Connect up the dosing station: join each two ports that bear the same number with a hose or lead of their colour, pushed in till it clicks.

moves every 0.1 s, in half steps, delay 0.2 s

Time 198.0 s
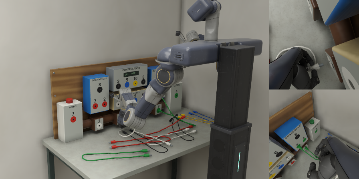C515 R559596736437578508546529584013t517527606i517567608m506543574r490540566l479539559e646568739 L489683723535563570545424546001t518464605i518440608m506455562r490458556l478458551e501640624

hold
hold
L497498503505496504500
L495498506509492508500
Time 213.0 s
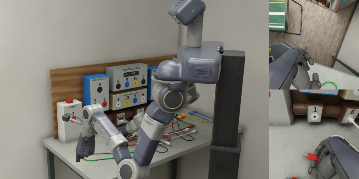C515 R472695673451586483468500595002t518534606i518558607m507543567r490540560l479539554e575622677 L440662580477560576509423564013t517473606i517433608m506457574r490460566l478461559e500647508

Ri503486492m500500497l500501498
hold
Rt501515492m500501498r499501498l500501499
hold
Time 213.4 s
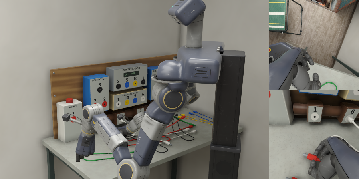C515 R472695673451586483468500595002t518534606i518558608m507543564r491541557l479541552e575622677 L440662580477560576509423564013t517473606i517433608m506457574r490460566l478461559e500647508

Rt501516491i503485490m500501499r499501499l500501499
Rt502516491i504484490r500502499
hold
Ri503484490
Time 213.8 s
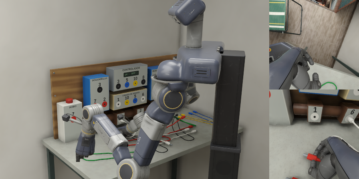C515 R472695673451586483468500595003t518534606i519558608m507545563r490542556l478542551e575622677 L440662580477560576509423564013t517473606i517433608m506457574r490460566l478461559e500647508

hold
hold
hold
hold
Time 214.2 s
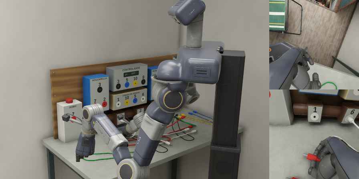C515 R472695673451586483468500595003t518534606i519558608m507545563r490543555l478542551e575622677 L440662580477560576509423564013t517473606i517433608m506457574r490460566l478461559e500647508

hold
hold
hold
hold
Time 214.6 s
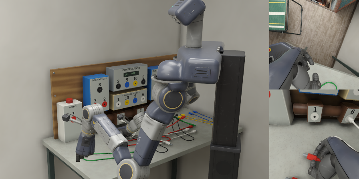C515 R472695673451586483468500595003t518534606i519558608m507545563r490543555l478542551e575622677 L440662580477560576509423564013t517473606i517433608m506457574r490460566l478461559e500647508

R500498497
R500490497
R501478498
R501456498
R498438499500502500500e497470521
R491432495497510497500e483472523
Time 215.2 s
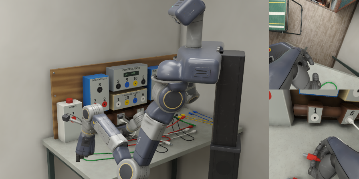C515 R472692672451586483468500595003t518534606i519558608m507545563r490543555l478542551e575620678 L440662580477560576509423564013t517473606i517433608m506457574r490460566l478461559e500647508

R481434492491518495500e466482518
R466444484482528493500t503520488i504481487e445500509
R456458478475538492500t503521487i504480486e425516499
R451468474471544494500t503524485i505478484e413526488
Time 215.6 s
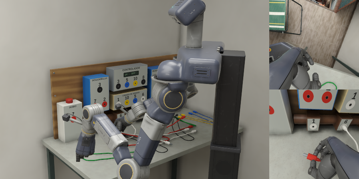C515 R469678672452586484478506597003t518534606i519558608m507545563r490543555l478542551e569616682 L440662580477560576509423564013t517473606i517433608m506457574r490460566l478461559e500647508

R448474474468548494500t503526482i506476481e411526481
R448476474469548497500t504528480i507474479e414522477
R450476473469548500500e420516474
R450474476468548504500t504528480e427510475
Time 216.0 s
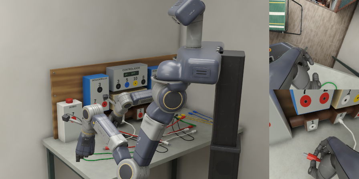C515 R457671666450585481512528595002t518534606i518558607m507545563r490543555l478542551e550621678 L440662580477560576509423564013t517473606i517433608m506457574r490460566l478461559e500647508

R447474476468548507500e436506474
R446476477468546512500e443506475
R444478479470544517500e453504475
R442480485472542518500
